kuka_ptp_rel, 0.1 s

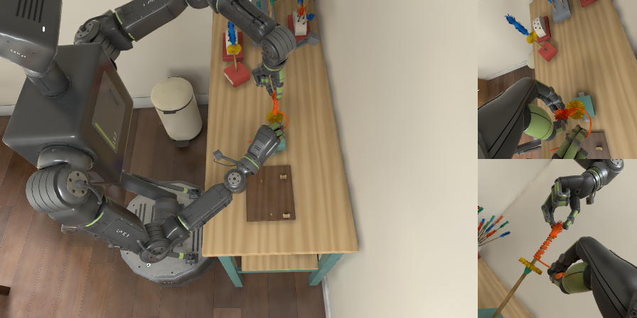R joints 19 10 -36 90 118 -13 -97, 536 77 175, 59 67 -45, 30 33 89, 0, tips 15 42 123, 23 48 125, 6 48 125, -10 43 56, -22 42 51. L joints 107 21 -106 75 103 -101 162, 533 133 279, 12 -32 -94, 34 -88 34, 16, tips 15 -32 124, 24 -61 125, 6 -63 125, -10 -43 56, -22 -42 51. Torso joints 457. Base. Camera 471 -515 1056, -6 48 -87, 100 -2 -8

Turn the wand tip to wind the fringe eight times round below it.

R: PTP_REL {A1 0.03, A2 0.06, A3 0.00, A4 0.03, A5 0.01, A6 0.00, A7 0.06}
L: PTP_REL {A1 0.45, A2 1.04, A3 -0.17, A4 2.03, A5 -2.36, A6 2.09, A7 -10.05}
L: GRIP(0.6)
